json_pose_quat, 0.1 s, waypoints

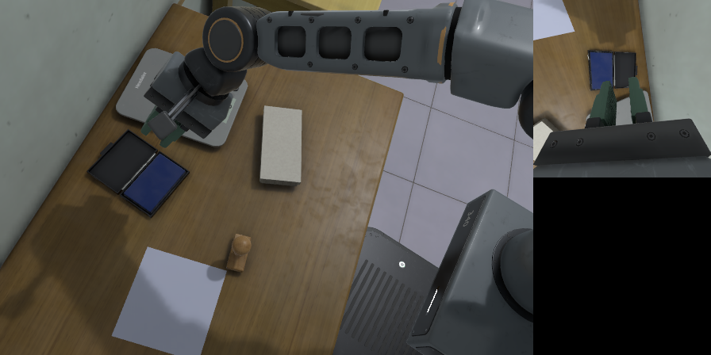R 670 179 194, 35 47 -81, 88 15 46, 20. Camera 445 394 733, 10 -40 -91, -84 -53 14
{"arm": {"position": [0.670, 0.179, 0.194], "rotation": [0.003, -0.575, -0.759, -0.305], "gripper": 0.020}}

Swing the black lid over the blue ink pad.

{"arm": {"position": [0.714, 0.194, 0.152], "rotation": [-0.085, -0.580, -0.745, -0.318]}}
